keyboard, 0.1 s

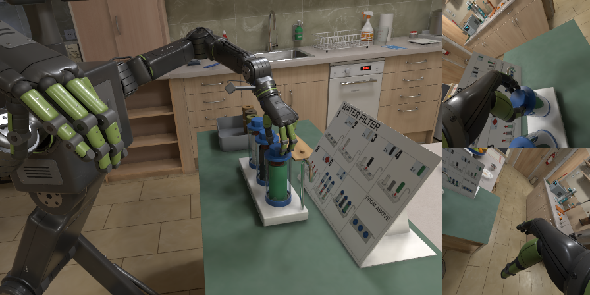R -178 133 309, 0 100 0, 98 0 -19, 96, tips 15 -12 123, 21 106 124, 4 106 125, -13 107 122, -28 104 102. L 124 386 805, 1 100 0, -51 0 86, 38, tips 15 -20 124, 24 -74 126, 5 -72 125, -10 -42 56, -22 -41 51. Base. Camera 595, -4 42 91, 100 9 0

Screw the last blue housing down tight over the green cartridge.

L> e7 x15
